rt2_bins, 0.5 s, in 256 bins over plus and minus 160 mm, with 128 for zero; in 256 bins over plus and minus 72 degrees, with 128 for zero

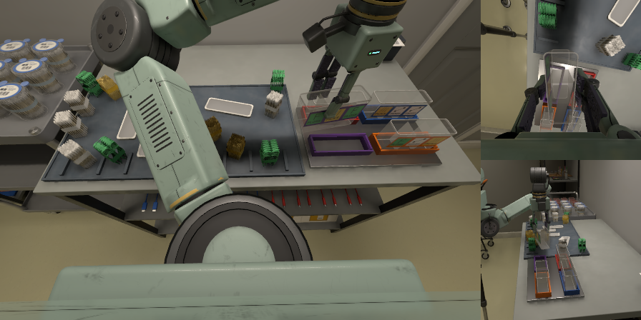R 515 -179 165, 0 0 -100, 98 19 0, 45. Base. Head -1 60. Camera 223 -1 433, 50 -1 -87, -2 -100 0

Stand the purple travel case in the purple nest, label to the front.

0 119 78 90 128 128 112 164 128 128 128 128 128
